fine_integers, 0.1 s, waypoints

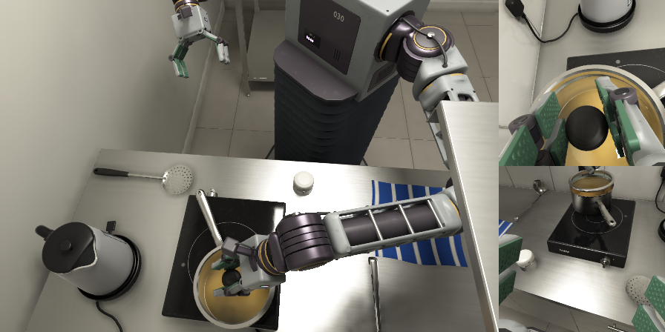R 465 -91 323, 33 75 -56, 77 -57 -31, 112. L 725 350 237, 54 -32 -78, -52 -85 -1, 39. Camera 731 503 901, -26 -43 -86, -78 62 -7
46539,-9138,32300,-21483,-8770,-8804,11189,72518,35012,23725,27047,-7651,9527,3919

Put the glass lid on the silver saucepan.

46512,-9130,32326,-21473,-8774,-8822,11194,72378,35100,23058,27052,-7650,9527,2808
